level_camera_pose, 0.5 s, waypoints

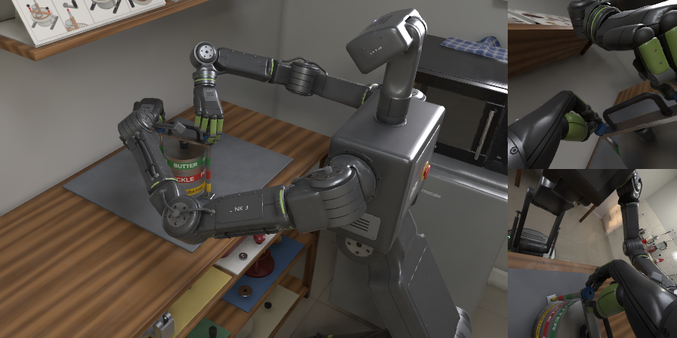R -92 715 1208, -17 98 -7, 38 0 -93, 20, tips 15 28 125, 24 64 126, 6 64 126, -10 40 66, -21 39 59. L -236 708 1257, 2 81 58, -2 58 -81, 0, tips 15 -48 122, 25 -50 126, 6 -51 126, -10 -41 62, -21 -40 56. Base. Camera 933, 3 56 83, 100 -5 0
R477679552483598493538500407020t500500500i500500500m500500500r500500500l500500500 L441677564502581558498558419000t500500500i500500500m500500500r500500500l500500500 B500500500

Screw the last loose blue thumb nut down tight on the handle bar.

R477679552485598510441500419004t502520494i498490496m500491496r500500495l501500495 L441678564502582557498557418000t500499500i498505498m500506498r500500499l500500499
